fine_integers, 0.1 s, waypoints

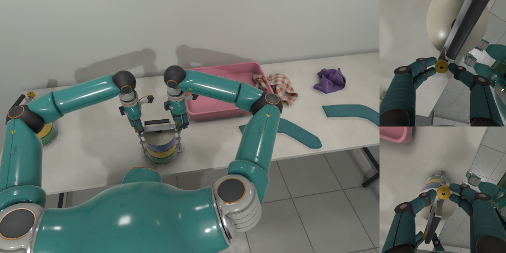R 437 -143 208, 0 -1 -100, -94 -34 1, 25, tips 0 -21 146, 12 21 146, -12 20 146. L 436 12 209, 1 -1 -100, -94 -35 0, 22, tips 0 19 145, 12 -20 146, -12 -20 146. Base. Camera -156 -99 987, 58 -9 -81, -15 -99 0
43679,-14329,20761,25658,-17989,-2,2459,0,-2123,14563,1151,2075,14634,-1152,2017,14616,43640,1179,20894,25729,-17901,233,2201,0,1924,14486,1152,-1967,14589,-1151,-2007,14600,0,0,0

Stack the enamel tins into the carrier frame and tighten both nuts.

43589,-14208,20761,29236,-11388,-154,1926,0,-1724,14463,1151,1786,14635,-1151,1917,14616,43660,1145,20897,29281,-11286,253,1958,0,1724,14486,1151,-1867,14589,-1152,-1967,14585,27,20,-6
